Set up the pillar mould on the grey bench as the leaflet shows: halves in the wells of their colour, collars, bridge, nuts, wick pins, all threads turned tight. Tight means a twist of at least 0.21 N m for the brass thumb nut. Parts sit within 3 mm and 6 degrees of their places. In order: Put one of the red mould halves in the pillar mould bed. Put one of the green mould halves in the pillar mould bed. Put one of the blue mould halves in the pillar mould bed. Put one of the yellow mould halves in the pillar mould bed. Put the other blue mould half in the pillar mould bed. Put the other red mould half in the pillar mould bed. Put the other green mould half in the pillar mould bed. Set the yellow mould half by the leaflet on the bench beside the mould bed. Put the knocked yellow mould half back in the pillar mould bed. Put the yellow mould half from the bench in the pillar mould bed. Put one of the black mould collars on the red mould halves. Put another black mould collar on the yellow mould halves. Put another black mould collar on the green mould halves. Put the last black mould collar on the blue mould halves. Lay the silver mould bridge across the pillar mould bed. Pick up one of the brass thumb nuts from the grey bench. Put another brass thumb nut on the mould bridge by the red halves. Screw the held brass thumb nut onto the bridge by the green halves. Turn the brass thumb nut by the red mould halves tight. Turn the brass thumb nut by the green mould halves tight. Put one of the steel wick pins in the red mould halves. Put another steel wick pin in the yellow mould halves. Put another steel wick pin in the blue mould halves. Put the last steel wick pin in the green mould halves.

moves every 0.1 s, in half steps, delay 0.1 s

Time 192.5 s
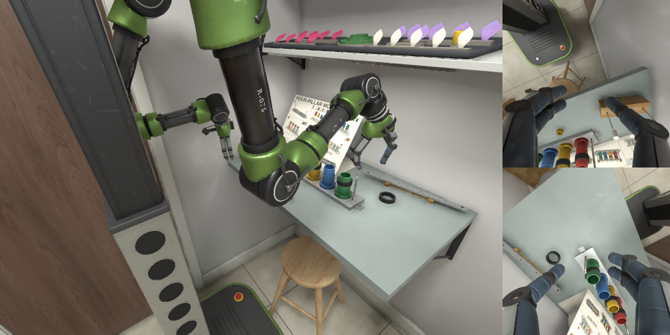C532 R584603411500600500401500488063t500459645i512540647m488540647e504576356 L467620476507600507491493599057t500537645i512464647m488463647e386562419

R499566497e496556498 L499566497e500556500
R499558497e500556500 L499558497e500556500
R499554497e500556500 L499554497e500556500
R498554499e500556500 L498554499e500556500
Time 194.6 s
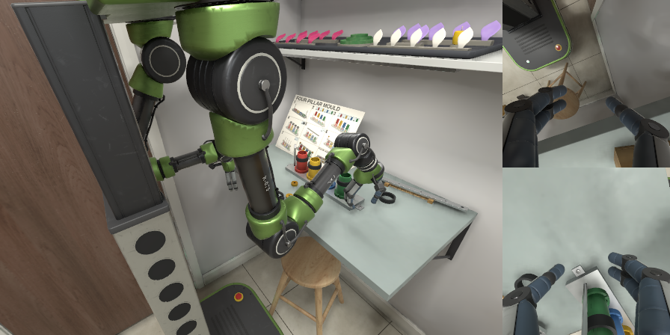C532 R584640410500600500401500488063t500459645i512540647m488540647e504614356 L467658476507599507491493599057t500537645i512464647m488463647e386600419

hold
R520500508502498501500
R544500519504496502500
R574498532504494505500
R595500543504494505500
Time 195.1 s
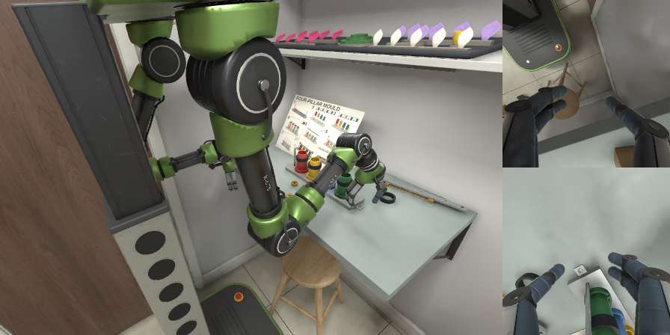C532 R588641412499600501401499486063t500459645i512540647m488540647e509613359 L467658476507599507491493599057t500537645i512464647m488463647e386600419

R609500559
R613500573
R602498578499502497500
R586496577498506495500
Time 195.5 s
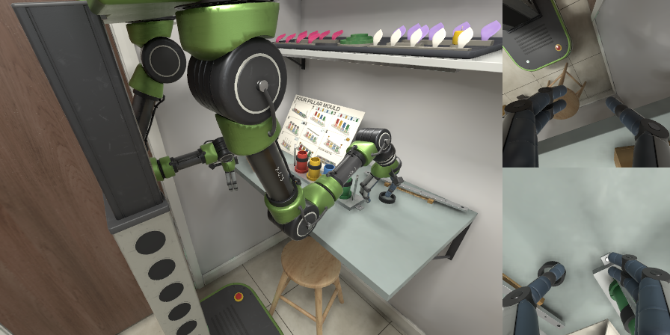C532 R605641422497600502401497484063t500459645i512540647m488540647e524606370 L467658476507600507491493599057t500537645i512464647m488463647e386600419

R565496566497506494500
R547496552497506494500
R528498533
hold
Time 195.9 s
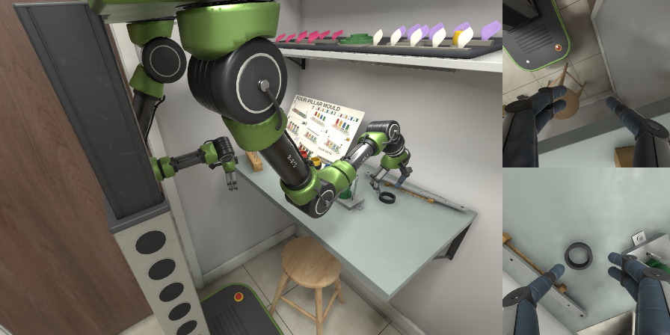C532 R615641431499600500401499487063t500459645i512540647m488540647e531601377 L467658476507600507491493599057t500537645i512464647m488463647e386600419

hold
R500498500
hold
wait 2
R502514492
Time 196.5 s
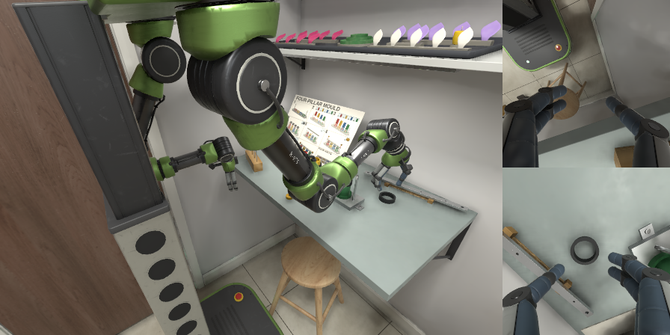C532 R617641434500600500401500488063t500459645i512540647m488540647e533599378 L467658476507600507491493599057t500537645i512464647m488463647e386600419

R507530486
R506546485
R505552491
R500552496
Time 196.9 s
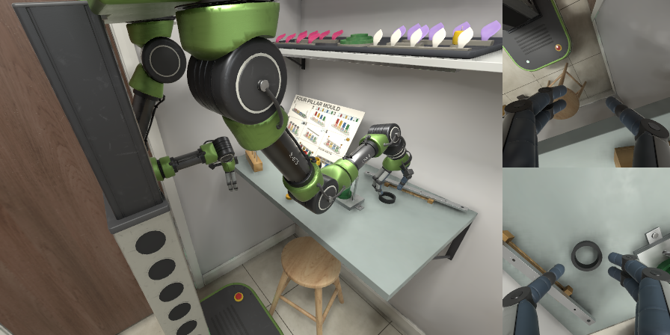C532 R618646432500600500401500488063t500459645i512540647m488540647e533600378 L467658476507600507491493599057t500537645i512464647m488463647e386600419

R499546497
R499532497
hold
R498506499
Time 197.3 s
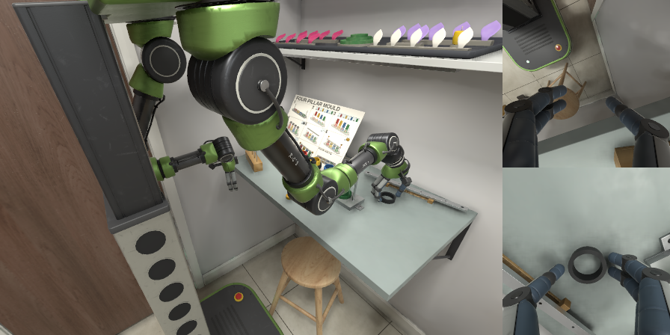C532 R618653432500600500401500488063t500459645i512540647m488540647e532600377 L467658476507600507491493599057t500537645i512464647m488463647e386600419

Rt500504500i500496500m500496500
Rt500505500i500495500m500495500
Rt500505500
Rt500505500i500495500m500495500
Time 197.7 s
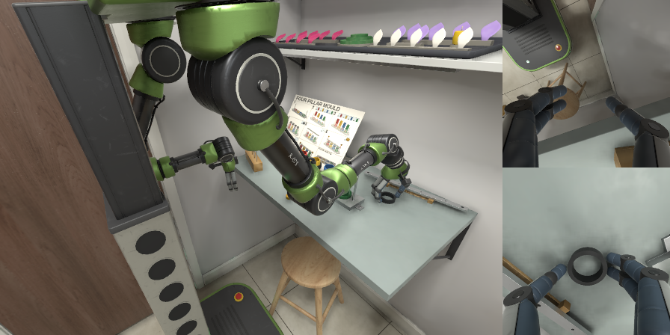C532 R618653432500600500401500488057t500463645i512537647m488536647e532600377 L467658476507600507491493599057t500537645i512464647m488463647e386600419

Rt500505500i500495500m500495500
Rt500505500i500495500m500495500
Rt500501500i500499500m500499500
Rt500505499i500497499m500497499
Rt500509498i500493499m500493499
Rt500512497i500491498m500491498
R498496499
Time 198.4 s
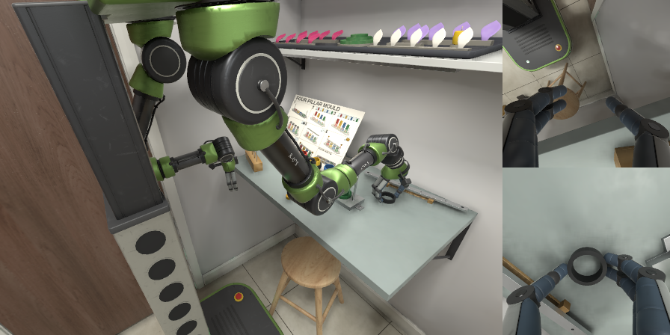C532 R618653432500600500401500488050t500466645i512534647m488533647e532600377 L467658476507600507491493599057t500537645i512464647m488463647e386600419

R498484499t500511498i500490498m500490498
R498470499
R498462499
R498464499
